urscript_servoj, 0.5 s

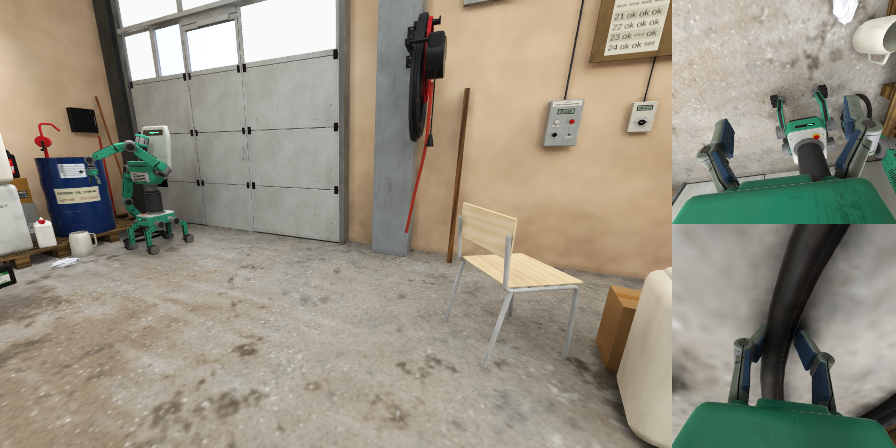R joints 14 13 8 51 -16 37 3, -101 -385 18, 0 -1 -100, -2 -100 1, 31. L joints 138 -9 29 76 -14 -64 34, 544 45 786, 0 0 -100, 0 -100 0, 116. Torso joints 25. Base. Camera 2038 3124 1068, -89 -39 -25, -40 92 0
servoj([0.2389, 0.2204, 0.1413, 0.8888, -0.2782, 0.6402, 0.0488]) # right
rq_move(188) # right
servoj([2.4148, -0.1546, 0.5104, 1.3306, -0.2526, -1.1124, 0.5985]) # left
rq_move(0) # left
set_torso([0.025])
set_base([0.000, 0.000, 0.0000])

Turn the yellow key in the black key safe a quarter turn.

servoj([0.4169, 0.2174, 0.1213, 1.0251, -0.2644, 0.5992, 0.0222]) # right
rq_move(255) # right
servoj([2.4155, -0.1535, 0.5103, 1.3325, -0.2528, -1.1110, 0.5983]) # left
set_base([0.000, 0.000, 0.0004])
